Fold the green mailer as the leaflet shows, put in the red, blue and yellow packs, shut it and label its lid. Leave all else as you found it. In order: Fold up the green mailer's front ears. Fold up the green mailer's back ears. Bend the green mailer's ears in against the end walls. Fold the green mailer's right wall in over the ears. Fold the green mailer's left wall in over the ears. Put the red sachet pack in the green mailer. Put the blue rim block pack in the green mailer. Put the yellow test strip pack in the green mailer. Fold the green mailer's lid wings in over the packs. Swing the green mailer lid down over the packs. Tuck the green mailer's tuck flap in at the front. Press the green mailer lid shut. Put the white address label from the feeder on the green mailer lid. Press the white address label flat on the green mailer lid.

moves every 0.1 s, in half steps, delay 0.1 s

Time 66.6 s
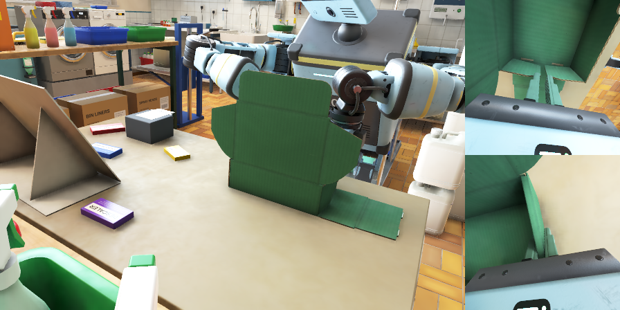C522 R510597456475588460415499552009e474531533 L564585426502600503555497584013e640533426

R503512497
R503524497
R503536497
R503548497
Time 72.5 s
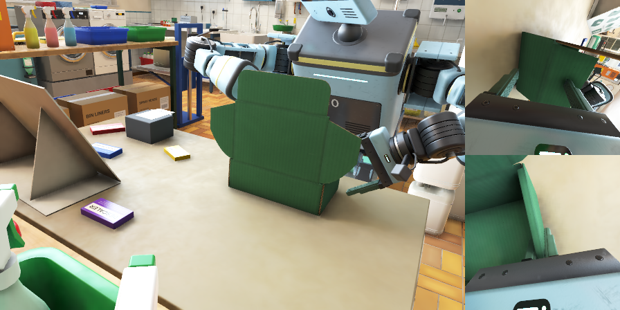C522 R511599456476590463415499553009e474532532 L561580425430559540449419529091e673550429

L466514517478492475500
L482524510463488459492
L494532502452484455500
L500540496447482458482
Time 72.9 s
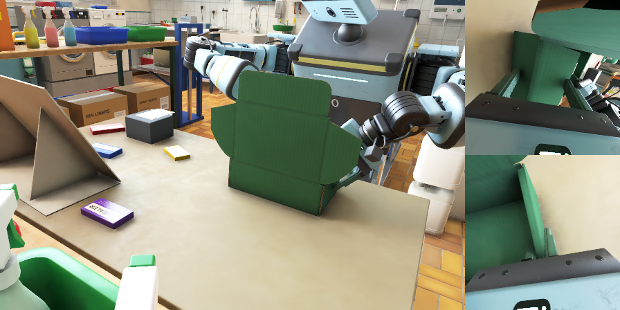C522 R511599456476590463415499553009e474532532 L555583428443579523432439540084e664542426

L506546493445484465500e446446497
L506546493446488471487
L509542492448490475500
L510536493454492479490
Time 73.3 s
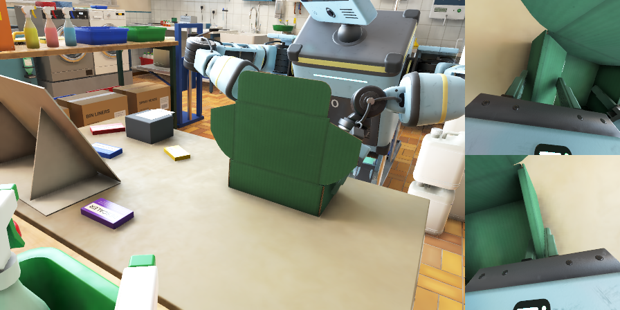C522 R511599456476590463415499553009e474532532 L556593428465591477415480549057e650530426

L513526490465496480488
L515512489479500483490
L517504488491500489485
L515498489498500494474
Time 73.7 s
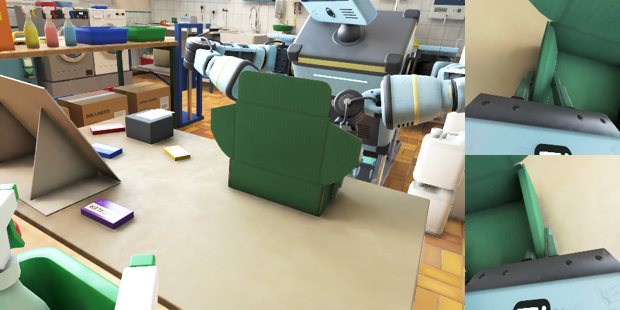C522 R511599456476590463415499552009e474532532 L559596426475588460414499550031e644528426

L511500491499498498500
L507502495499498498490
L499502498499500498493
hold
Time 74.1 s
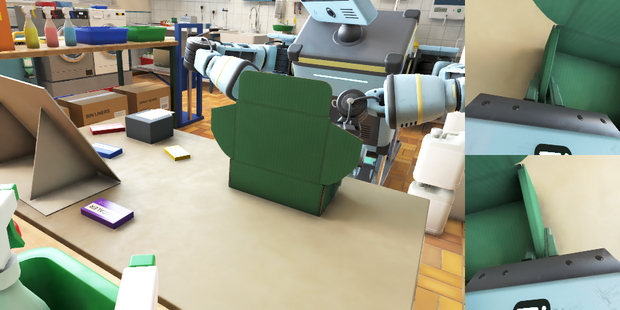C522 R511599456476590463415499552009e474532532 L561596425476588459413499550014e645528426

hold
L496504502
L496514502e494498501
L496526502502500499497
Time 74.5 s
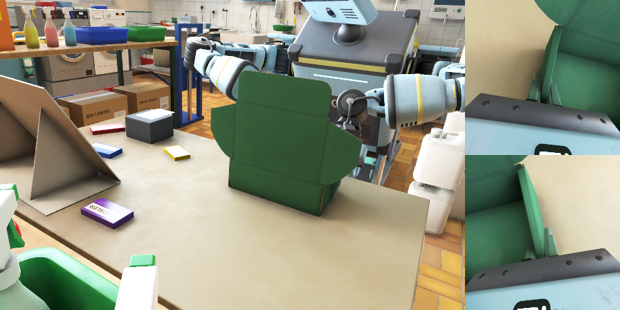C522 R511599456476590463415499552009e474532532 L561596425476588459413500550009e645527426

L496538502502500499505
L496550502
L496556502
L496554502
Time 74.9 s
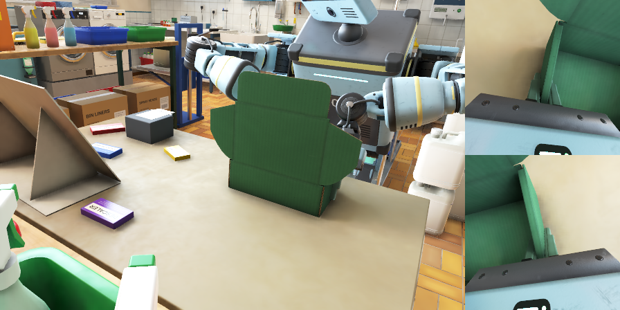C522 R511599456476590463415499553009e474532532 L561598425477589460413500550010e644529426

L496552502
hold
hold
L496550500498498501510
L496550500498498501504
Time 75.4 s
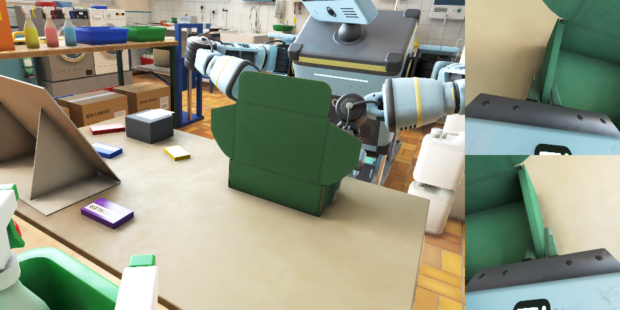C522 R511599456476590463415499553009e474532532 L561599425477589460413500550010e644529426

hold
hold
R498508496493500503519 L496530495492498501515
R498498496 L496502495
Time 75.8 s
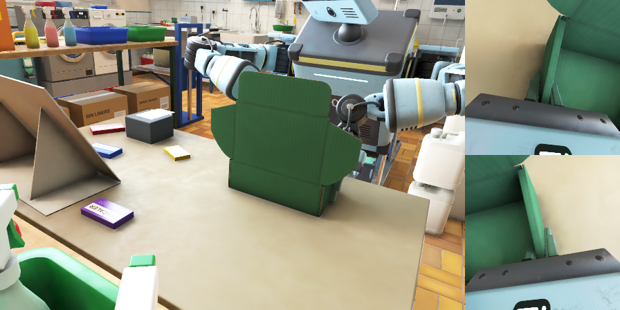C522 R511599456476590463415499553009e474532532 L561599425477590463414498550013e645529426

R499486498 L496480495e494484502
R499472498 L496466495e497474503
R499452498 L497450499
R500434500e500464509 L500430500
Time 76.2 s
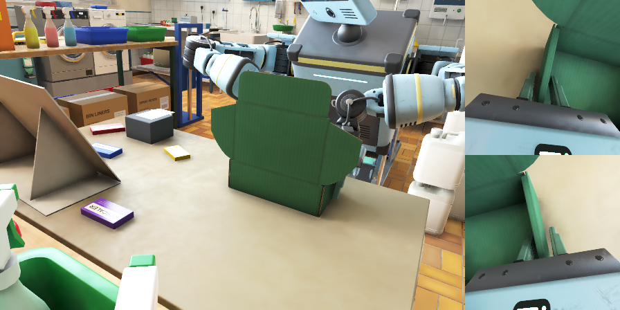C522 R510596456475589461415499553028e474531533 L560595425477589461413499550028e644527426

R487420506500502500540e494452520 L513416501500500500500
R463412516502504499540e488454542 L535408506503500497500
R436432532503506497534e472470567 L570424511510502493500
R409468552503510497500 L603454516519502489500
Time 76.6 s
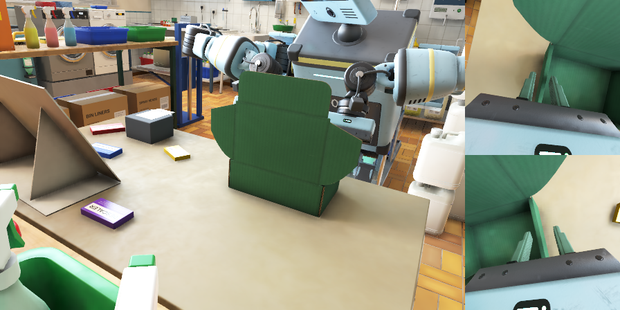C522 R507579457475589461416500554051e472522538 L564578426477589461413500550028e650517428

R396496567505512496500 L625478518524502485500
R392502568507512495500 L630484518526504484500
R392502568507512495500e475514598 L619486518525504487500e604506529
R394502568505514496500e484512594 L597490517519502489500e579508527
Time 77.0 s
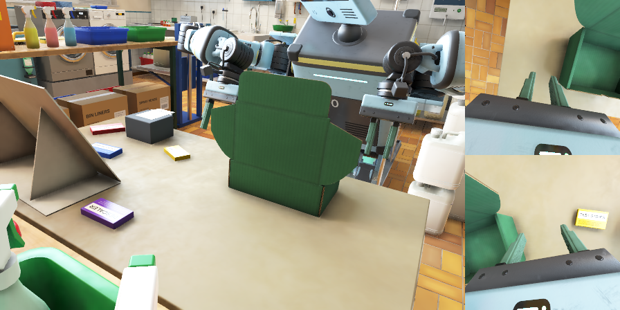C522 R483575473475591467421501561071e464524564 L592570429486597478415500552028e679517432

R392502568505514496500e491516589 L564494512511500491500e549506518
R392502568507514495500e495518583 L528498503507500495500e521502508
R392502568507514495500e500516574 L506502499e503502501
R392502568505512496500e503518566
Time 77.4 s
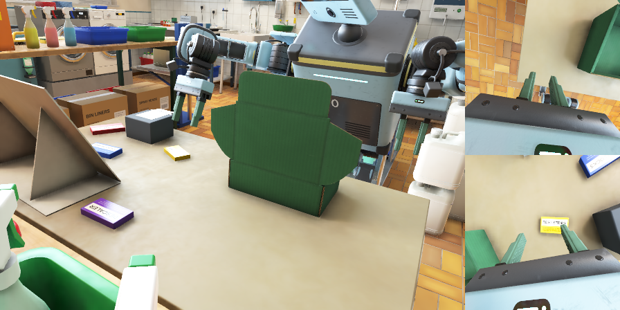C522 R463576487476593472427502568071e463527579 L603568431490598485415500553028e685518435

R392502568505512496500e505514557 L500502500
R392500568505514496500
R392500568507514495500
R392502568507512495500
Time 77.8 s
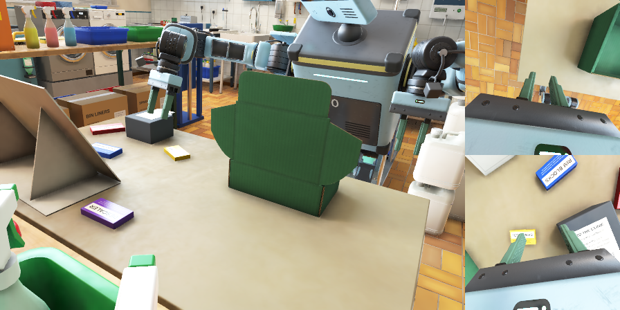C522 R437576506477595478435502576071e464531593 L603569431490598485415500553028e685518434

R392502567505512496500
R392500568505514496500
R392500568505514496500e500496496
R392500567506514498500e499492483
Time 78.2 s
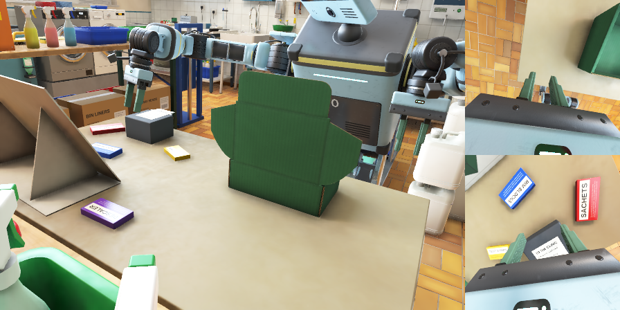C522 R414576522480597484443502582071e465532595 L603569431490598485415500553028e685518434

R402500560506512498500e495492474
R421502549506510498500e495494469
R448500531
R477500512
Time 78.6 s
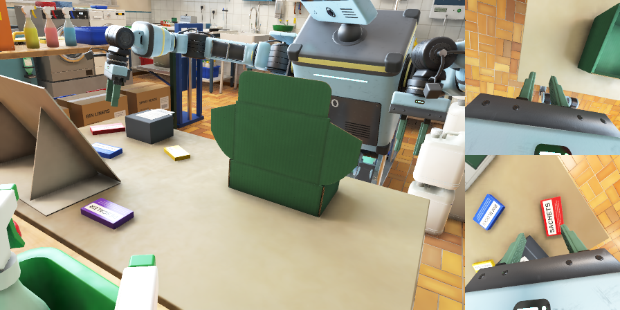C522 R397576534482598489449501586071e464530591 L603569431490598485415500553028e685518434

hold
R501500497500502500500
hold
hold
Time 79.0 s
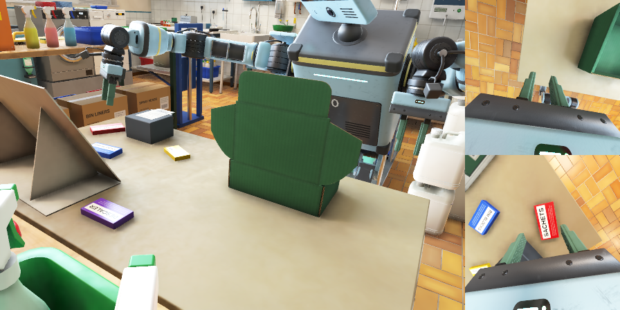C522 R394576536482598489450500587071e464530589 L603569431490598485415500553028e685518434

hold
hold
L502498499
hold
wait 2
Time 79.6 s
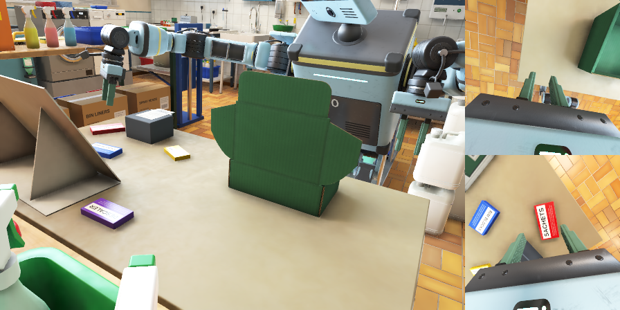C522 R394576536482598490450500587071e464530589 L604568431490598485415500553028e685518434

R496520502500498500500
R495544504
R490568507500498500500
R488582507
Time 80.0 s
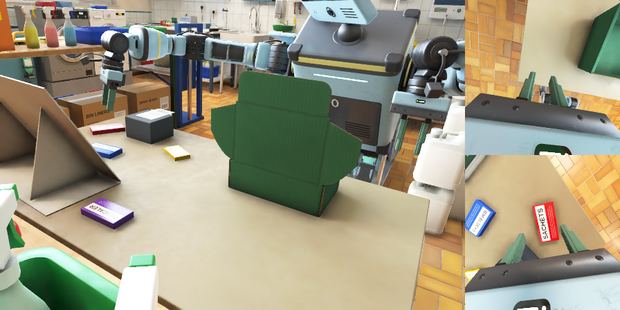C522 R393583536482598489449500586071e464532589 L604568431490598485415500553028e685518434

R492576506500498500500
R494558502500498500497
R497544499 L501500502
R497536499
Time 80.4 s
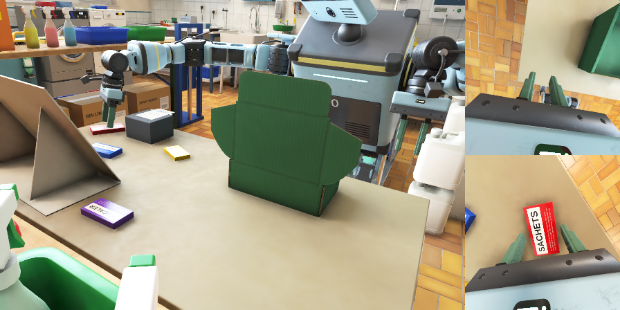C522 R391598538482598490448500585067e463536588 L604568431490598485415500553028e685518434

R499520498500500500497
R500506500
R500500500500500500497
hold
